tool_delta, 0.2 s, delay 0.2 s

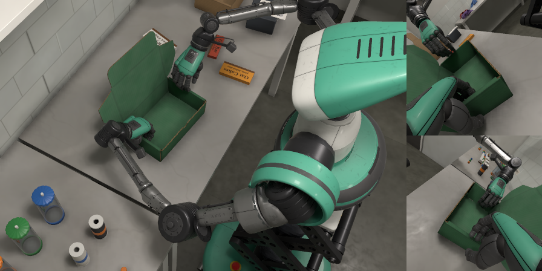R 35 1230 942, 0 100 -1, -59 -1 -81, 23, tips 15 27 124, 21 66 125, 4 65 124, -13 67 122, -27 69 109. L -113 1292 748, 4 100 6, -61 7 -79, 31, tips 15 -24 125, 21 -70 125, 4 -70 125, -13 -70 122, -28 -72 109. Base. Camera 1321, 5 85 52, 100 -6 0

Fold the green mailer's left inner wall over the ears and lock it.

R500497510502501500505t500501500i499501501m500509505r500500500l500500500 L499505503498499500479t502481495i499510498m500506499r500507499l500506500 B500500500
